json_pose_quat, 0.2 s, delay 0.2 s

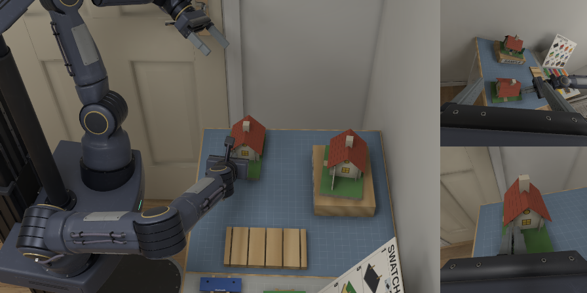R 417 225 867, -5 85 -52, 100 5 -2, 2. L 334 432 1094, 76 -43 -48, -22 -87 43, 110. Base. Camera 697 -864 2136, -19 65 -74, 97 22 -6
{"right": {"position": [0.417, 0.225, 0.867], "rotation": [0.359, -0.607, -0.627, -0.329], "gripper": 0.002}, "left": {"position": [0.334, 0.432, 1.094], "rotation": [0.252, 0.860, -0.001, 0.443], "gripper": 0.110}, "base": [0.000, 0.000, 0.000]}

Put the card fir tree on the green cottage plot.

{"right": {"position": [0.415, 0.230, 0.866], "rotation": [0.322, -0.617, -0.647, -0.312], "gripper": 0.000}, "left": {"position": [0.333, 0.433, 1.094], "rotation": [0.252, 0.860, -0.001, 0.444]}}
